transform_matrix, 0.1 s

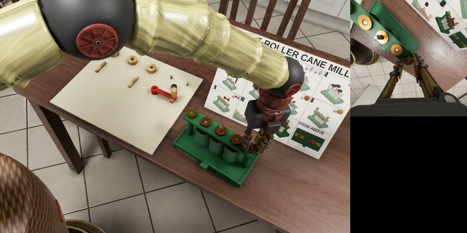R 749 -89 157, 0 0 -100, 96 -27 0, 28. Camera 356 -373 898, 26 51 -82, 90 -44 1
matrix: 0.274 0.962 0.001 0.749 0.962 -0.274 -0.003 -0.089 -0.002 0.002 -1.000 0.157; gripper: 0.028

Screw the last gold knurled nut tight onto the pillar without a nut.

matrix: 0.296 0.955 -0.001 0.748 0.955 -0.296 -0.003 -0.089 -0.003 0.000 -1.000 0.157; gripper: 0.038
